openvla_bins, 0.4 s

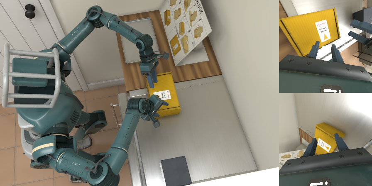R 99 74 1220, 53 12 84, -58 77 26, 57. L 67 -49 1278, 22 83 52, -38 56 -74, 39. Base. Camera 1262, -3 -45 -89

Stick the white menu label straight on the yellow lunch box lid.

117 156 81 127 128 129 185 105 69 125 128 129 128 185 128 128 128
